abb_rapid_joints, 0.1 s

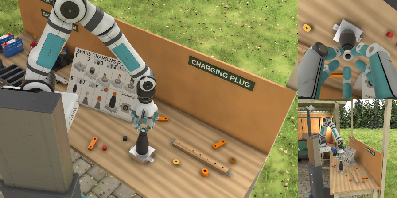R joints 76 19 128 0 34 -111, 157 -396 205, 0 0 -100, 82 58 0, 33, tips 0 -24 147, 24 -8 146, 14 20 146, -15 20 146, -23 -8 146. Torso joints 831. Base. Camera -841 -476 1207, 76 5 -65, 11 -99 5
MoveAbsJ [76.3,18.6,127.5,0.0,33.7,-111.5], vmax, fine, tool0;
g_MoveTo 32.9;
Set_thumb [0.0,-24.5,146.6];
Set_index [23.5,-7.8,146.4];
Set_middle [14.3,19.9,146.5];
Set_ring [-14.7,19.5,146.3];
Set_little [-23.2,-7.6,146.3];
Set_torso [831.4];
Set_base [0.0,0.0,0.0];

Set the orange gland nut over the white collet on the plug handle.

MoveAbsJ [78.3,19.7,123.4,1.2,36.8,-114.5], vmax, fine, tool0;
g_MoveTo 45.1;
Set_thumb [0.0,-31.5,146.6];
Set_index [30.5,-9.8,146.4];
Set_middle [18.3,25.9,146.5];
Set_ring [-18.7,25.5,146.2];
Set_little [-30.2,-9.6,146.3];
